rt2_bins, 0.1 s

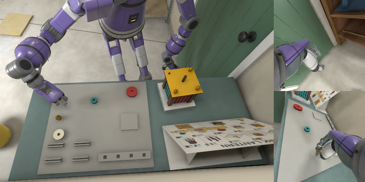R 255 -473 876, 0 -1 -100, 85 52 -1, 7, tips 15 35 124, 24 54 125, 6 58 125, -10 42 56. L 168 302 471, -5 -6 -100, -64 -77 8, 40, tips 15 -19 124, 21 -74 125, 4 -74 125, -12 -75 122. Base. Camera 682 -299 1572, -41 22 -89, 43 90 2

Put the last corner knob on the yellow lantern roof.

0 134 145 132 129 128 136 255 128 128 128 128 128 128 128 128 128 128 128 128 128 128 128 128 128 128 148 128 128 128 128 128 128 128 128 128 128 128 128 128 128 128
